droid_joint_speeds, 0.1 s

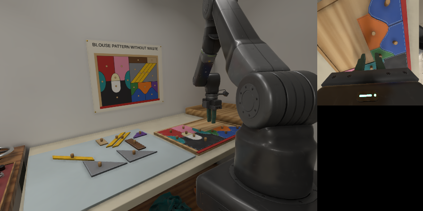R joints 31 52 81 0 47 73, 492 -331 867, 0 0 -100, -97 24 0, 28. Torso joints 487. Base. Camera -90 387 1128, 83 -53 -18, -55 -84 -4

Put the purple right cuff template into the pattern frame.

[-0.50, -0.02, 0.05, -0.01, -0.02, 0.21, 0.75, 0.000, 0.000, 0.000, 0.00]
